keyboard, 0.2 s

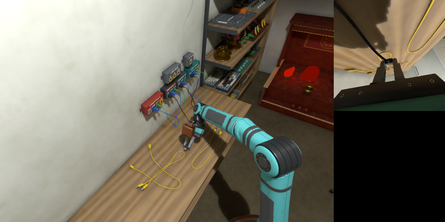R 70 981 743, -41 71 -57, 80 -3 -60, 20. Camera 1037, -4 68 73, 100 6 0

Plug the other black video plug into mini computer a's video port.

> a8 r20 w3 i3 e7 l3 x20
